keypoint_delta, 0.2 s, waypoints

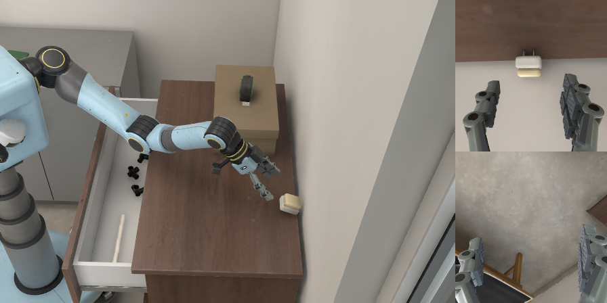R -689 1344 638, 0 100 0, 72 0 70, 104. L 159 1132 982, 64 77 -10, 15 0 99, 74. Camera 2174, 2 71 70, 100 -3 0

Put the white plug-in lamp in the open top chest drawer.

R500501500 L523528485494499517509499506
